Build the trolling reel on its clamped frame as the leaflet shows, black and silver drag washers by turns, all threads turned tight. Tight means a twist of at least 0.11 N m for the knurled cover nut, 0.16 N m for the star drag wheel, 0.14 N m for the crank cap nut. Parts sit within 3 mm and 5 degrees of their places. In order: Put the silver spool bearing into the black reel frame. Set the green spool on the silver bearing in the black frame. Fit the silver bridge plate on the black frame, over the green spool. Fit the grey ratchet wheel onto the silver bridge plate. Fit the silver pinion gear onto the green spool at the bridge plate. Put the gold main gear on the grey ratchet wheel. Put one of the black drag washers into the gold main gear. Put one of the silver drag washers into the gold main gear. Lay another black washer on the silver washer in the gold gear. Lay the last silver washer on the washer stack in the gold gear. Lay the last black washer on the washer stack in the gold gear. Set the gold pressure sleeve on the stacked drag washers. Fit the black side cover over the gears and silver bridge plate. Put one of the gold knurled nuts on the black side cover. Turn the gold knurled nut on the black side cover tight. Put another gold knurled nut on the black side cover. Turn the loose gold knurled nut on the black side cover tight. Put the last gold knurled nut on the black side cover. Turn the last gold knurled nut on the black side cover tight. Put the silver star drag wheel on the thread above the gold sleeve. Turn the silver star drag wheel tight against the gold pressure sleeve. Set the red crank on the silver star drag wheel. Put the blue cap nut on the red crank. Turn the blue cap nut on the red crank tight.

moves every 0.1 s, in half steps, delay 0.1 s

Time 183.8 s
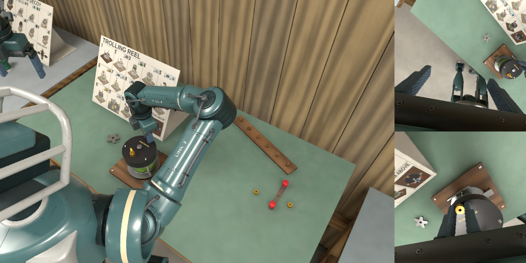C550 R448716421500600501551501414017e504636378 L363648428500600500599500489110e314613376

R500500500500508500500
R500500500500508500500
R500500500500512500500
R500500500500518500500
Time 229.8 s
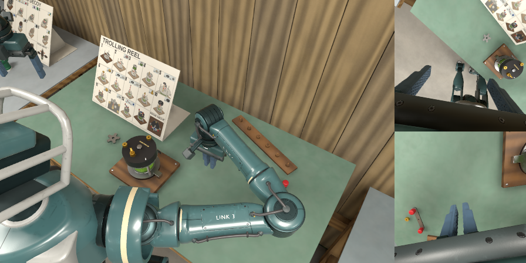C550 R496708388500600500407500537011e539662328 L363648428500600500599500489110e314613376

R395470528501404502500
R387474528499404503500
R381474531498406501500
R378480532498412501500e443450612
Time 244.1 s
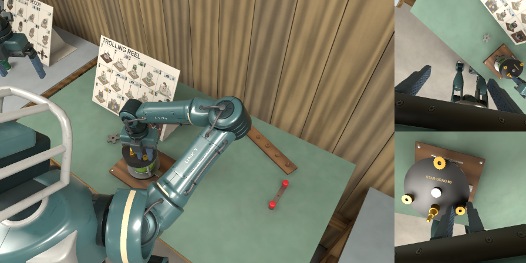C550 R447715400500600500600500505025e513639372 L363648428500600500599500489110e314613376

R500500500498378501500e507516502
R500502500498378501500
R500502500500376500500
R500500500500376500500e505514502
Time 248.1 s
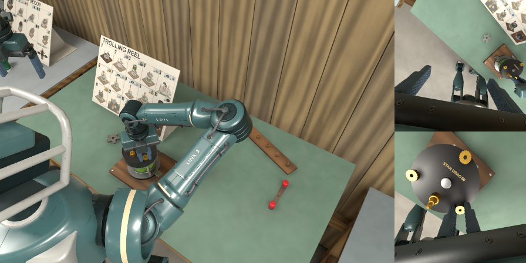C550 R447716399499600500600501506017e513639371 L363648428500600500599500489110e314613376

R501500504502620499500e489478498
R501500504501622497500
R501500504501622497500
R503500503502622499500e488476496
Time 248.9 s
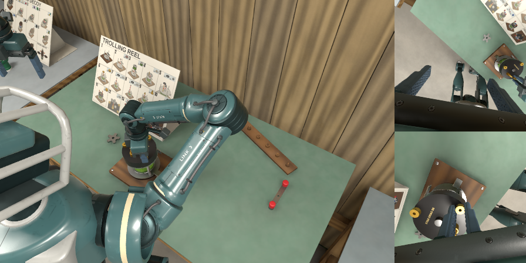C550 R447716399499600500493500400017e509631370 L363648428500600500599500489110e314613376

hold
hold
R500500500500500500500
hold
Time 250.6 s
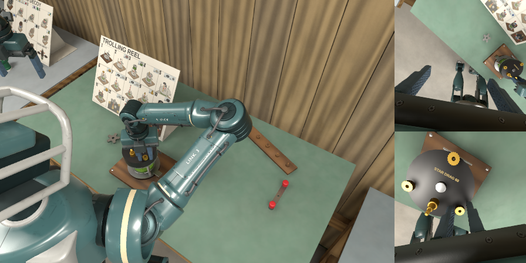C550 R447716400500600500595500531025e514641372 L364648428500600500599500489110e314613376

R500500500500378500500e503516503
R500500500500378500500
R500500500498378501500e504512501
R500500500498378501500
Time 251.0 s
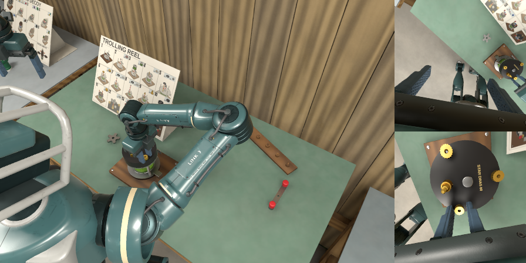C550 R447716400500600500536500593025e515644372 L363648428500600500599500489110e314613376

R498500501500376500500
R500500500500378500500e503508501
R500500500500378500500
R500500500500380500500
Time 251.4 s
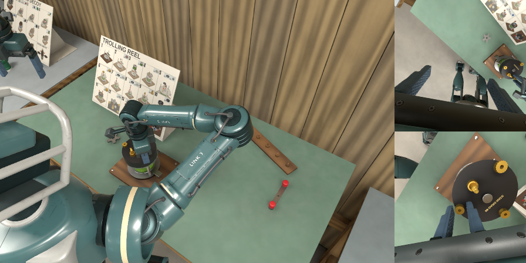C550 R447716400500600500449500586025e516647373 L363648428500600500599500489110e314613376

R500502500498380501500
R500500500497376499500e501512504
R500500500500378500500
R498500501500378500500e501506502
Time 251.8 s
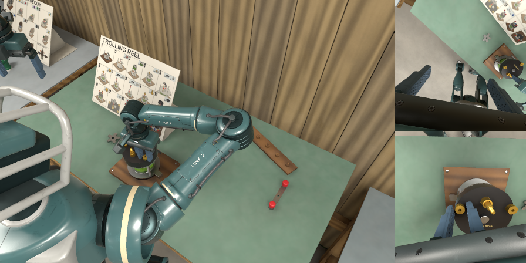C550 R447716400500600500401500516025e516650373 L364648428500600500599500489110e314613376

R500500500500378500500
R500500500500378500500
R500500500500386500500e501510502
R500500500500426500500
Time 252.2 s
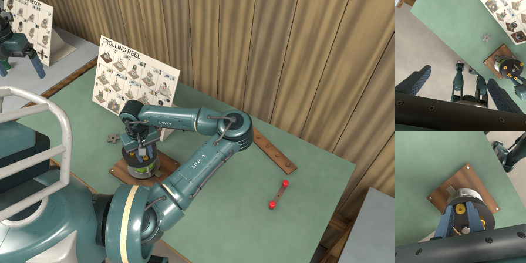C550 R447716400499600500425500434025e517652373 L363648428500600500599500489110e314613376

hold
R500500500500496500500
hold
R500500500500508500488
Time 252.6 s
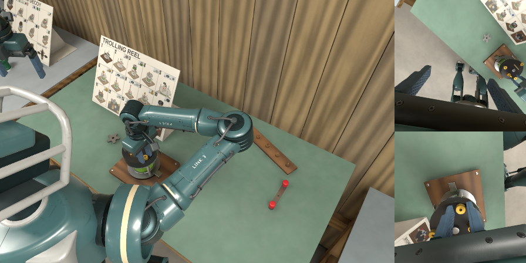C550 R447716400500600500442500419025e517652373 L363648428500600500599500489110e314613376

R500500500500550500500
R499500498500594500500e497488499
R501500502500618500493
R500500500500624500500
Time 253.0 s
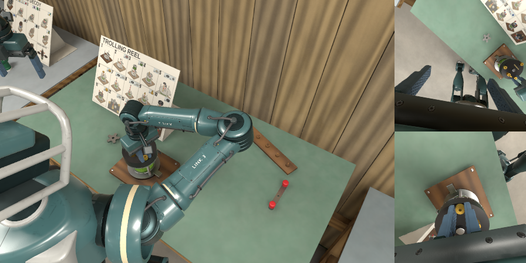C550 R447716400500600500412500452017e516651373 L363648428500600500599500489110e314613376

R500500500500624500500e497488499
R500500500500622500500
R500500500500622500500
R500500500500622500500e495484498
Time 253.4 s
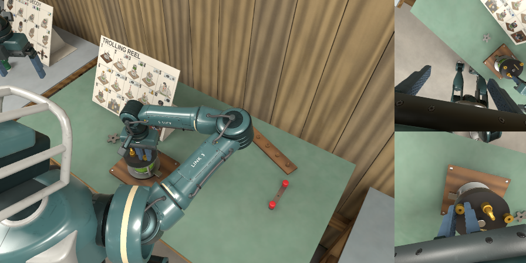C550 R447716400500600500408500538017e516649373 L363648428500600500599500489110e314613376

R500500500500624500500
R498500501500622500500
R498500501500620500500
R498500501502622499500e494484500
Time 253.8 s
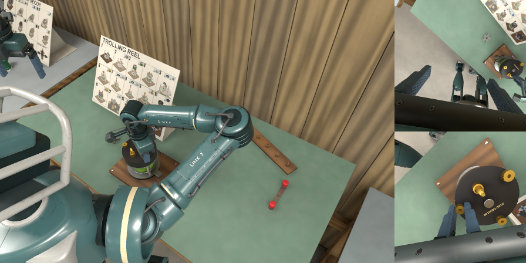C550 R447716399500600500472500596017e515646373 L364648428500600500599500489110e314613376

R498500501502622499500
R499500503500622500500e493482498
R499500503500622500500
R499500503502622499500
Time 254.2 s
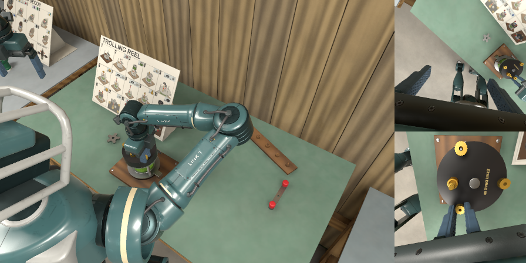C550 R447716399500600499557501582017e514643372 L363648428500600500599500489110e314613376

R499500503502622499500e495484498
R499502503502622499500
R501502502502622499500
R501502504502624499500e492480496
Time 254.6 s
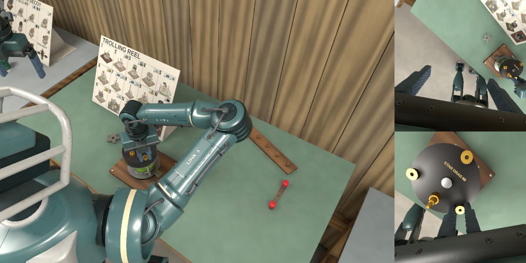C550 R447716399500600500600500508017e513640372 L363648428500600500599500489110e314613376

R501502504502622499500
R501502504502620499500
R501502504502622499500e489478498
R501502504502624499500
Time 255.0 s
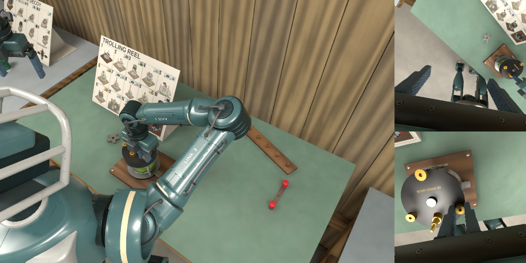C550 R447716399499600500569500428017e511635371 L363648428500600500599500489110e314613376

R503502503500622500500
R503502503500614500500e488478496
R503502501499572498500
R503502501501528497500
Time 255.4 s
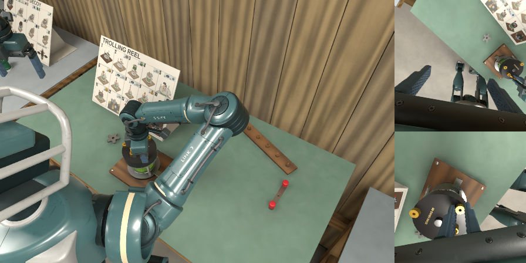C550 R447716399499600500493500400017e509631370 L363648428500600500599500489110e314613376

hold
hold
R503502501500450500510
R503502501500400500508
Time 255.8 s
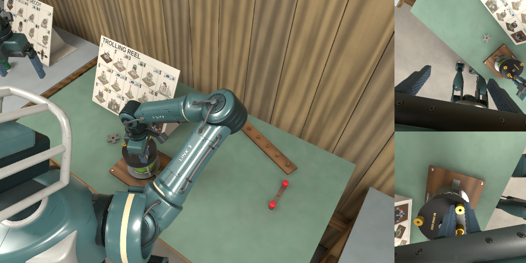C550 R447716399500600500490500400017e509632370 L363648428500600500599500489110e314613376

R503502501500376500500
R500500500499376498500
R500500500499378498500e506516504
R498500501500378500500
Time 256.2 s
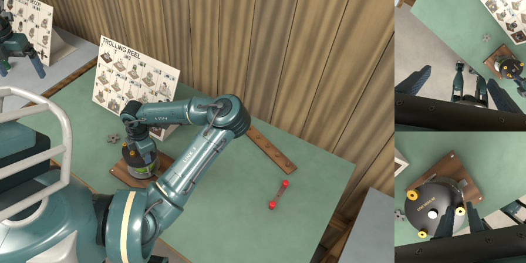C550 R447716400500600500570500429025e512637371 L363648428500600500599500489110e314613376

R500498500500378500500
R500500500498378501500e508518504
R500500500498378501500
R500500500500378500500
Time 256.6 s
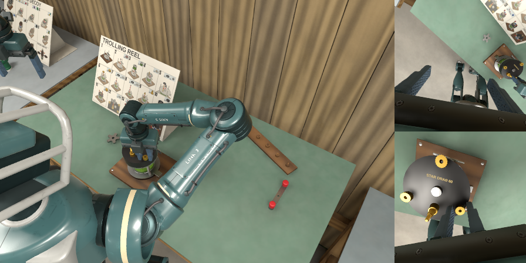C550 R447716400500600500600500510025e513641372 L364648428500600500599500489110e314613376

R500500500500378500500e506510500
R500500500500380500500
R500500500500378500500
R500500500500378500500
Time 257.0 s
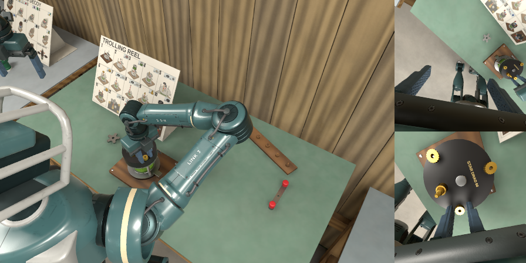C550 R447716400500600500555500583025e515644372 L363648428500600500599500489110e314613376

R500502500498378501500e501514504
R500500500498380501500
R500500500500378500500
R500500500500376500500e503510501
